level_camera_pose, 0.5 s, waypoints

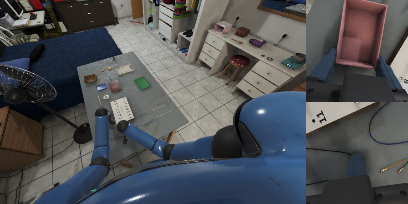R -193 835 308, -6 97 25, 97 0 23, 0. L -401 815 408, -31 90 31, 70 0 72, 78. Base. Camera 850, 0 82 57, 100 0 0
R452709327494597525597500523000 L400704352469590531570500572078 B500500500

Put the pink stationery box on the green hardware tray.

R448685328481594528588504548000 L399689347472590533576499565070
